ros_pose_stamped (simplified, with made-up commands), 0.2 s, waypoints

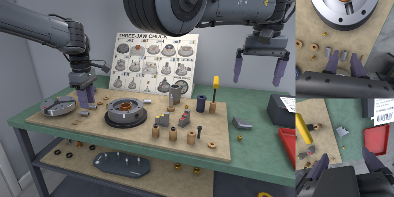R 300 -400 186, 0 0 -100, 0 -100 0, 94. L 217 143 70, 0 0 -100, -100 -7 0, 34. Base. Camera -302 -285 382, 85 31 -43, 33 -94 -2
right_pose: {position: {x: 0.2996, y: -0.4002, z: 0.1861}, orientation: {x: -1.000, y: 0.000, z: 0.000, w: 0.000}}
right_gripper: {position: 0.0940}
left_pose: {position: {x: 0.2170, y: 0.1433, z: 0.0702}, orientation: {x: -0.733, y: 0.680, z: 0.000, w: 0.001}}
left_gripper: {position: 0.0341}
base: {forward: 0.0000, left: 0.0000, turn_left: 0.000}

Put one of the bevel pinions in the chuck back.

right_pose: {position: {x: 0.2996, y: -0.4003, z: 0.1861}, orientation: {x: -1.000, y: 0.000, z: 0.000, w: 0.000}}
left_pose: {position: {x: 0.2165, y: 0.1428, z: 0.0582}, orientation: {x: -0.722, y: 0.692, z: 0.000, w: 0.001}}
